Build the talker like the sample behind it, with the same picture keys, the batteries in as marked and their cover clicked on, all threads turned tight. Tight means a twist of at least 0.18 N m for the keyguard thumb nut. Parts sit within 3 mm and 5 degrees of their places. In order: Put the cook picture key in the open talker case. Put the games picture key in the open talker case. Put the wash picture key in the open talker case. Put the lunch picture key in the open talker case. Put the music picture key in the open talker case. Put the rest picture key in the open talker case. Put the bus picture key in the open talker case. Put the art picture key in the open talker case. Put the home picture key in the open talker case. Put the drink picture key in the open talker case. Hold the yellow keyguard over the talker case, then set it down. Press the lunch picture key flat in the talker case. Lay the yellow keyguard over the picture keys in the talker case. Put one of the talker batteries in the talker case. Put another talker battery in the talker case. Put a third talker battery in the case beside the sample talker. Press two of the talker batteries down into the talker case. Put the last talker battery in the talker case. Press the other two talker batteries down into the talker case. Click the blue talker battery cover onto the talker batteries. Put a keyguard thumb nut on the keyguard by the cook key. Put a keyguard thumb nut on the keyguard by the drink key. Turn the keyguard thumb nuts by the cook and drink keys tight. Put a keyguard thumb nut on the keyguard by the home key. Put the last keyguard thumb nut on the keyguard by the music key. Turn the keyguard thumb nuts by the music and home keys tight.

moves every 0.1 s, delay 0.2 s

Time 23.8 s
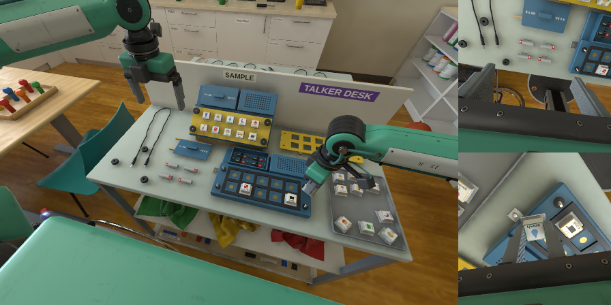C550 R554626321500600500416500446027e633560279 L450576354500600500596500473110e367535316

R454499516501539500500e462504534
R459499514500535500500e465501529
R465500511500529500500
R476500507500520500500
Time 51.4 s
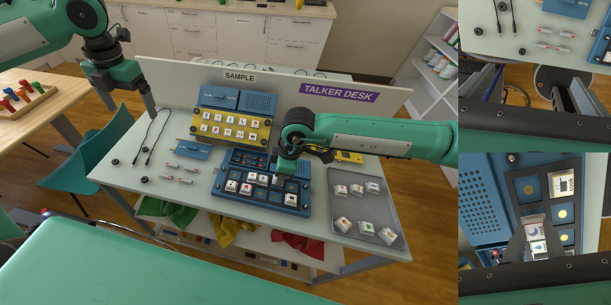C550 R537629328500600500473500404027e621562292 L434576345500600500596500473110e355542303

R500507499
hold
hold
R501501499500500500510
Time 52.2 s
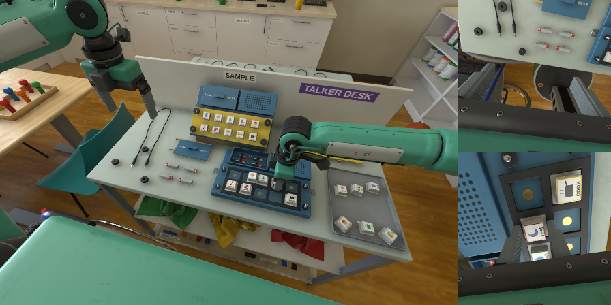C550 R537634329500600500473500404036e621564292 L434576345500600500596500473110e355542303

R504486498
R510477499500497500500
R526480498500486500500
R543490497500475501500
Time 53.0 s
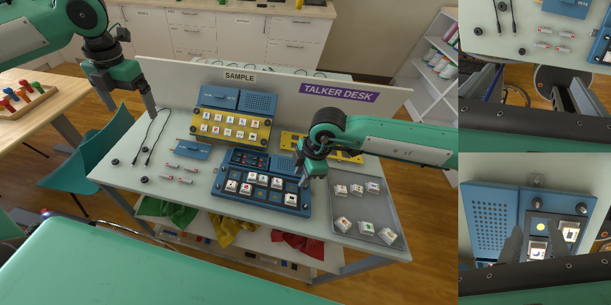C550 R558627327500600500514500401036e636559277 L434576345500600500596500473110e354542303

R553502497500469500500
R553502497500470500500
R554501497500470500500
R552502497500470500500e516498468
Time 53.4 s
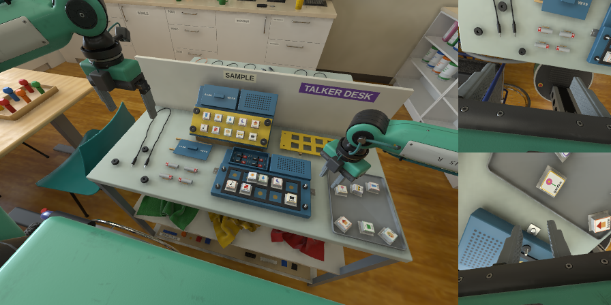C550 R581628326500600500556500417036e646558261 L434576346500600500596500473110e354542303

R546504497501473500500e511498474
R537506497501477500500
R525506498500484499500
R515505499500490499500
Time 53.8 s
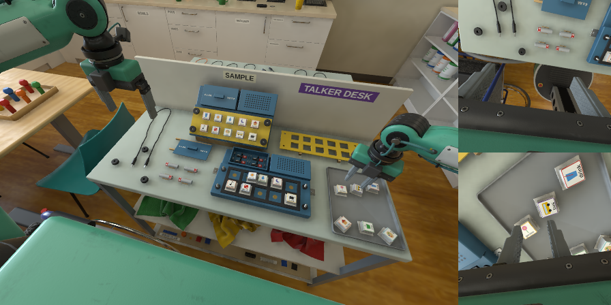C550 R601630325499600500583501445036e651558248 L434576346500600500596500473110e354542303

R507502499
R502500499500499500500
hold
hold
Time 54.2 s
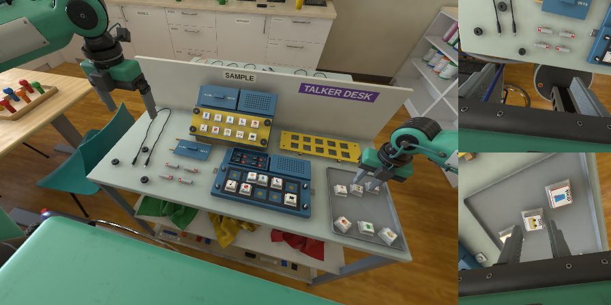C550 R605631325500600500588500453036e652558246 L434576346500600500596500473110e354542303

hold
hold
R499500499
hold
R499499499
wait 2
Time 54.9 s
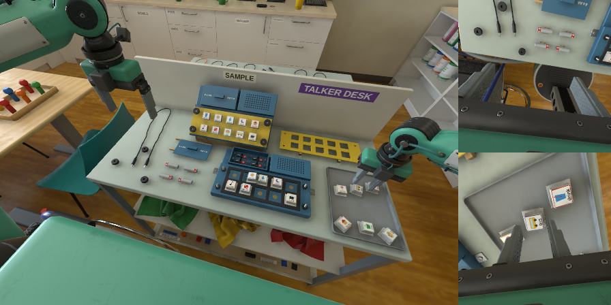C550 R605632325500600500588500453036e652559246 L434576346500600500596500473110e354542303

R500507499
R499515499
R499518499500499500500
R500515499
R500509498
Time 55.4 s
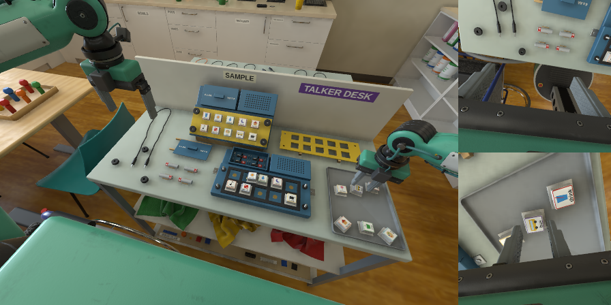C550 R604636325500600500588500453036e652561247 L434576346500600500596500473110e354542303

R500502499500500500484
hold
hold
hold
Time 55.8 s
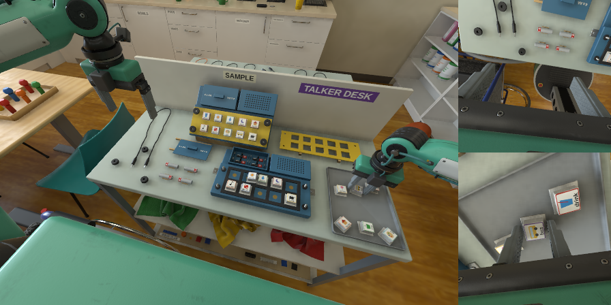C550 R604639325500600500588500453027e652561248 L434576346500600500596500473110e354542303

R500497499
R500486499
R497474499501502500504
R487470497500507500500
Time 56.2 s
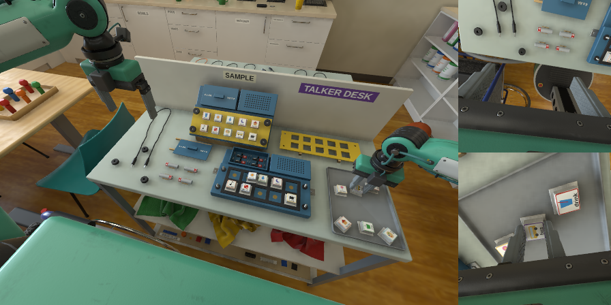C550 R604637325500600500588500453027e652561247 L434576346500600500596500473110e354542303

R475473496500513500500e497489511
R462484495500520500500e492493519
R453494494500526500500e489497526
R449500493499528500500
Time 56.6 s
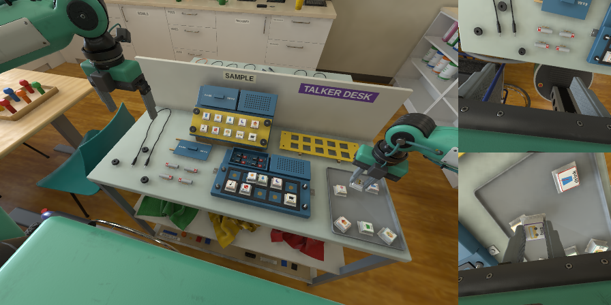C550 R595627324500600501578500438027e651557251 L434577346500600500596500473110e354542303

R448499493499528500500
R448500492500529500500
R449500492500529500500
R449500493500528500500
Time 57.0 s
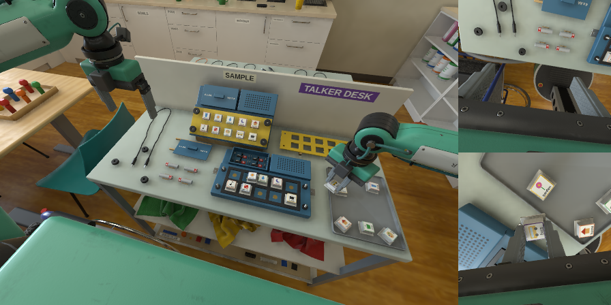C550 R573627321501600500546500411027e644558264 L434576346500600500596500473110e354542303

R449500493500528500500e475502536
R450500493500528500500e470501537
R451499493500528500500
R456499494500525500500
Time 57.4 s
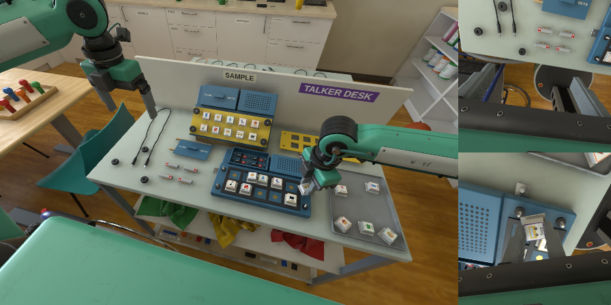C550 R551627319501600500507500400027e634558279 L434576346500600500596500473110e355542303

R465500495501520500500
R476500496501514501500
R486499497500509501500
R494499498
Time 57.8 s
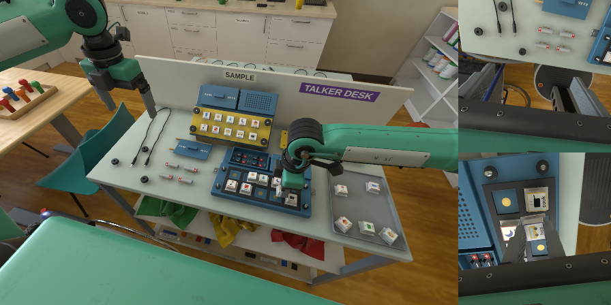C550 R535627317501600500477500403027e623560290 L434576345500600500596500473110e355542303

hold
R500499499
hold
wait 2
R502500499
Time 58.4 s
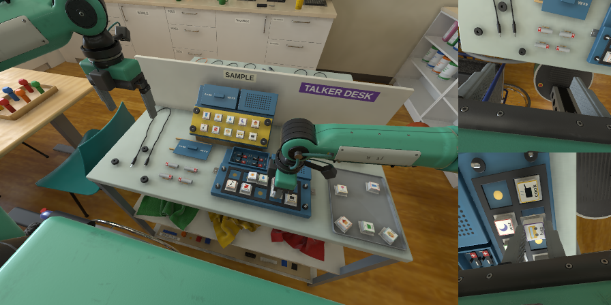C550 R533627317500600500474500403027e622560291 L434576345500600500596500473110e355542303

hold
hold
hold
R501507498
R501514498501501500500
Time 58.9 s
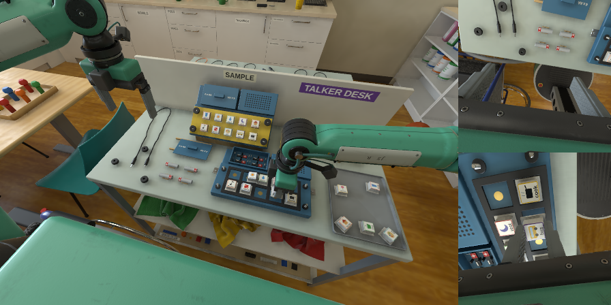C550 R534627317500600500474500403027e622560291 L434576345500600500596500473110e355542303

R501516499
R501513499
hold
hold
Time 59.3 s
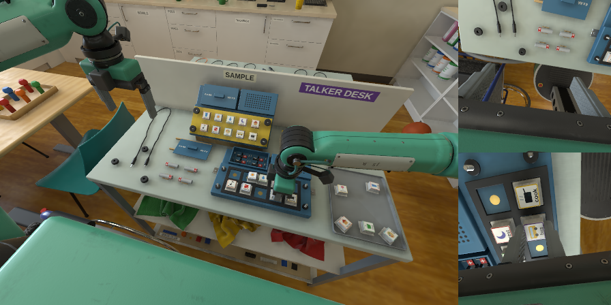C550 R534633317500600501473501404027e622564291 L434576345500600500596500473110e355542303

R501500499
hold
R501500499500500500510
R501500499500500500509
hold
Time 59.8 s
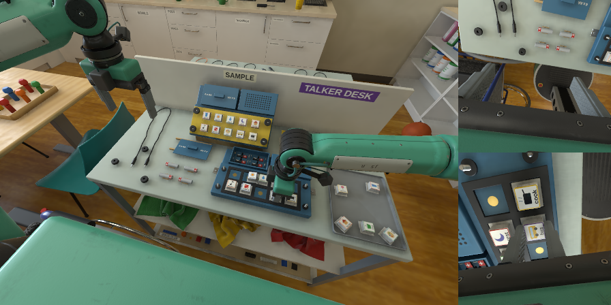C550 R534633317500600501473501404035e622564291 L434576346500600500596500473110e355542303

hold
R501497499
R504486498500499500500
R510477496500498500500
R525481489500493500500
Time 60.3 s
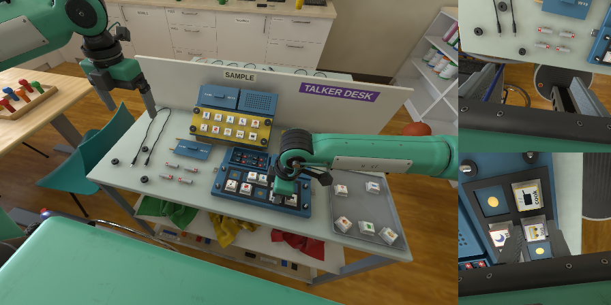C550 R534633317500600500473500404036e623563290 L434576345500600500596500473110e355542303

R541491483500487500500e534490467
R551498480500484500500e539494457
R552500480500483500500e538495453
R552502480500483500500
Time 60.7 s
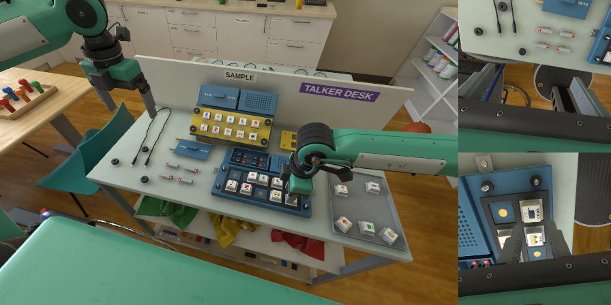C550 R547627312500600501486501401036e635559277 L434576345500600500596500473110e355542303

R551501481500484500500
R551500481500484500500
R551501480499484500500
R552501480499484500500
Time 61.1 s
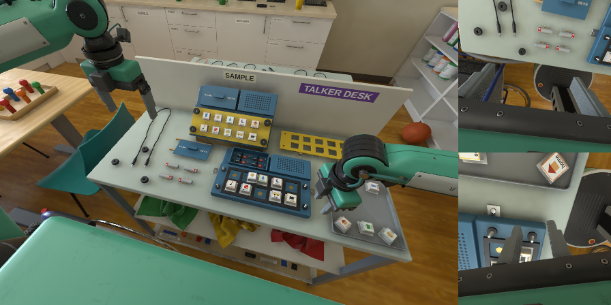C550 R568628304500600501511501401036e649559254 L434576346500600500596500473110e354542303

R551501480500484500500e517497441
R551501480500484500500e512497442
R550502481500484499500e508499445
R544504484500485499500
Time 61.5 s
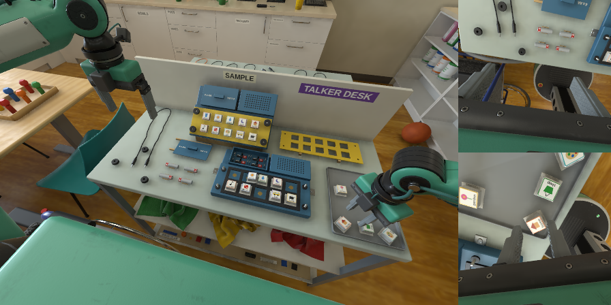C550 R590628296499600500534500406036e656558228 L434576346500600500596500473110e354542303

R536507487500487500500
R525507490500491500500
R515505494500495500500
R507502497
